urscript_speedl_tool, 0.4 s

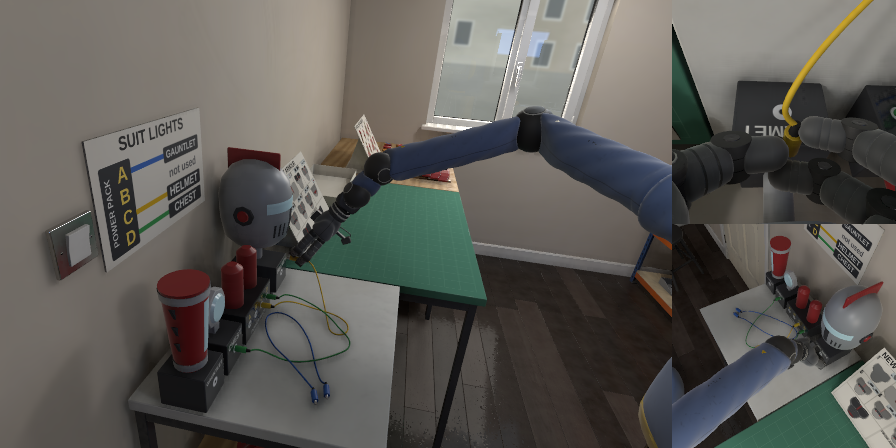R -73 603 1079, -61 79 1, -13 -9 -99, 0, tips 0 -9 159, 15 19 163, -15 0 158. Base. Camera 707, 3 41 91, 100 -8 0

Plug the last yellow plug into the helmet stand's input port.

speedl(in_tool([0.014, -0.004, 0.023, 0.00, 0.03, 0.00]), a=5)
rq_move(255)
set_thumb([0.000, -0.005, 0.003])
set_index([0.000, 0.004, 0.000])
set_middle([0.000, 0.005, 0.003])
set_base([0.000, 0.000, 0.000])
